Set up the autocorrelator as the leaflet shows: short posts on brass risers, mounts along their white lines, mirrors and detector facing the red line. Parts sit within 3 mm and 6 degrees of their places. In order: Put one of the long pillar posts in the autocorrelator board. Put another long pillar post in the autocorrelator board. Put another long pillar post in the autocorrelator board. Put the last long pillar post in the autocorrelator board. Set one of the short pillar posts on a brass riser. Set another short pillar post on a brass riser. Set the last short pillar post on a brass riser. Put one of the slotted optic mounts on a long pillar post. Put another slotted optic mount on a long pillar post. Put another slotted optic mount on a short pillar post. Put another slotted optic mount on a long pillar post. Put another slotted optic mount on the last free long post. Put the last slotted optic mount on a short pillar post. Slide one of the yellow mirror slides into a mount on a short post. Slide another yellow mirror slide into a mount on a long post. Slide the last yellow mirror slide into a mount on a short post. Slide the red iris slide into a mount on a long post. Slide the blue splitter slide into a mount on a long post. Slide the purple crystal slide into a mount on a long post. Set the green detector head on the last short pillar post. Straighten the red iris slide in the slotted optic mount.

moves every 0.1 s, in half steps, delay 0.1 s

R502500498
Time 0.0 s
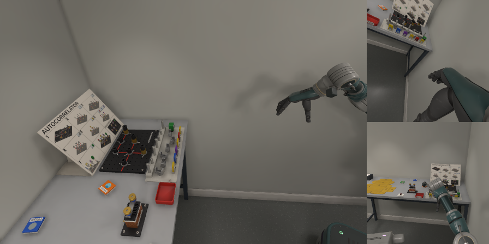C536 R613620419501600500417501556096t515488623i521606624m504606625r487607622l472604602e700610437

hold
Ri501500500r500489501l500498501
Ri502500500m501500500r500458494l502476507
Ri502500500m502500500r502437467l506446496
Rm502500500r503451448l507440468
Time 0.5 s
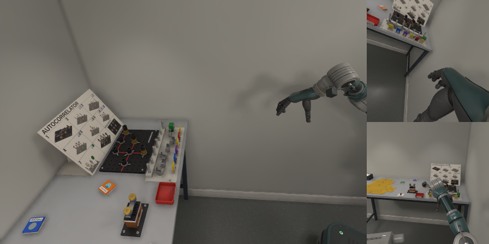C536 R613620420501600500417501556096t515488623i522605624m504606625r487588622l472597606e700611437

Rl505463455
Rl501490466
Rl500500486
Ri500498501r500501495l500501494
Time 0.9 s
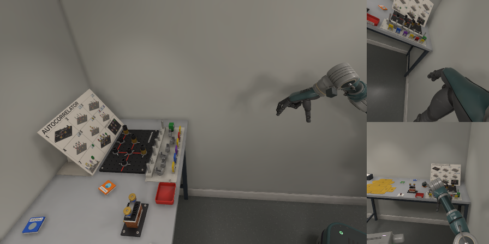C536 R613620420501600500417501556096t515488623i523606624m506606625r490540571l479538566e700611437

Rt500506501i500491501m500494500
Rt500511501i500486501m500488500
Rt500512501i501488500m500488500r500500499
Rt500513500i501490500m500488500
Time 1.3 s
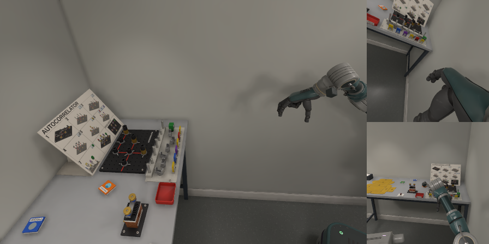C536 R613620420501600500417501556089t515494624i523596626m506600625r490541566l479539560e700611437

Rt500512500i500489500m500488500
Rt500513500i500489500m500488500
Rt500512500i500489500m500488500
Rt500511500i500488500m500488500
